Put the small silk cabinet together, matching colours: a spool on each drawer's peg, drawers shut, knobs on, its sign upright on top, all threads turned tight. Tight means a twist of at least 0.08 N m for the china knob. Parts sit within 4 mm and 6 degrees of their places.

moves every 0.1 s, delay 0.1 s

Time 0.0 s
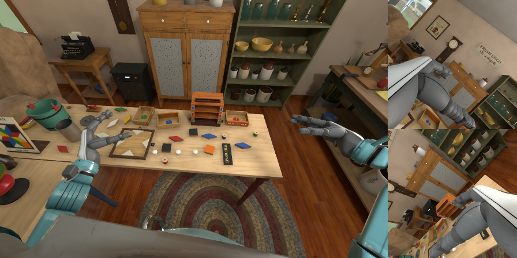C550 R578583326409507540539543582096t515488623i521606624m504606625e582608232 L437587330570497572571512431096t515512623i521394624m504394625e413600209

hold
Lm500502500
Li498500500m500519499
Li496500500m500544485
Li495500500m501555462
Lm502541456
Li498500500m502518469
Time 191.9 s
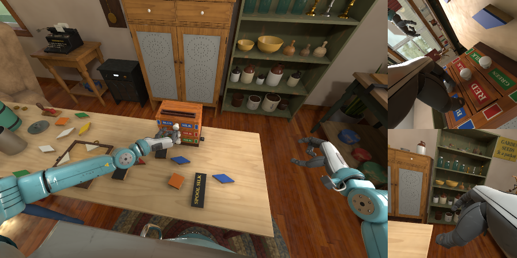C550 R591611320466574557548462579041t515508624i515585625m506543574e588604203 L471625355516521596401499517016t515476624i516432625m506457572e388584272

L497485501
L503486500i499499500e499502495
L508489499i499497501e501502499
L512492498i499495501
L514498498i499492502
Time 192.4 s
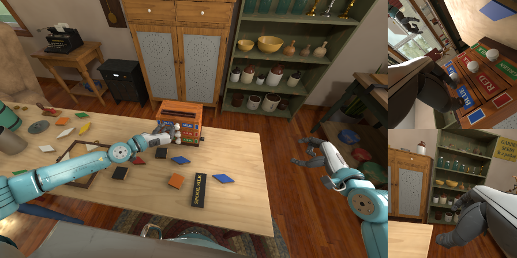C550 R591611320466574557548462579041t515508624i515585625m506543574e589604203 L472618356516520597401500517013t515475624i516438624m506457572e387583272

L515503498i499491502
L513509497i499490502
L510515498i500491501
L504518500i500494500
L498516501i501500500
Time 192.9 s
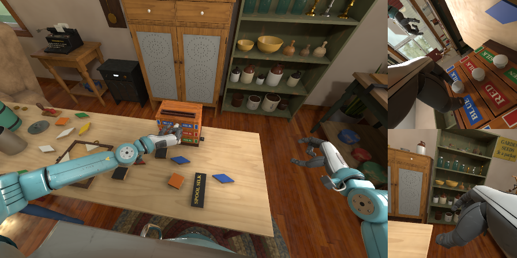C550 R591611320466574557548462579041t515508624i515585625m506543574e588604203 L477621355516520597401500517019t515475624i515426626m506456573e390586273

L493512500i500502500
L490509501i501504500
L488504503i501505499e496497497
L486499503i501507499e491490502
L487493503i500508499
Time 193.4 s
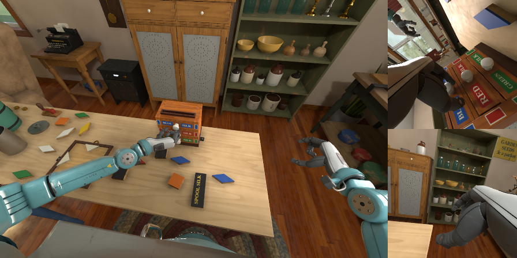C550 R591611320466574557548462579041t515508624i515585625m506543574e588604203 L472625355517521596401500517019t515476624i516427626m506456573e390587270

L492488502i499507499
L497485501e496499496
L503486500e500503495
L509488499i499498500e501500502
L513491498i499495501e500491512
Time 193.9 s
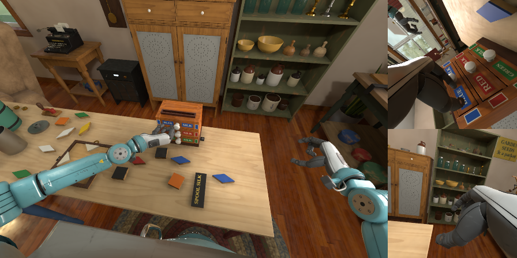C550 R591611320466574557548461579041t515508624i515585625m506543574e589604203 L471619356516520597401500517013t515476624i516439624m506456573e388586269

L514498498i498492502e501490516
L514504498i498491502e504496512
L512510497i499491502e507505505
L509515498i499492501e509511499
L504518500
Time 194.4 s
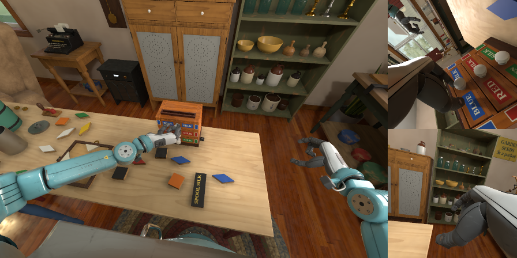C550 R591612320466574557548462579041t515508624i515585625m506543574e588604203 L477620355517520597401500517019t515475624i514427626m506456573e390585273

L499515501i501500500
L494514500i501502500e504508491
L490512500i501503500e496495503
L492507501i501504499e493489509
Li500504499e496493506
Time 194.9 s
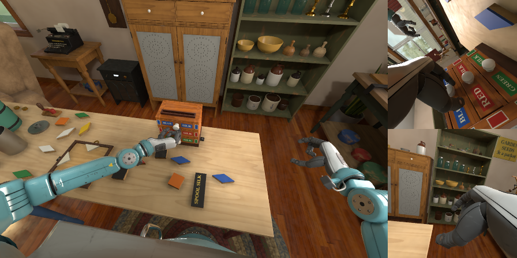C550 R591611320466574557548462579041t515508624i515585625m506543574e588604203 L474626355516520597401500517019t515476624i515428626m506456573e391586272

Li500503499
Li500502500
Li500502500
L510498499
L527494496e512506508
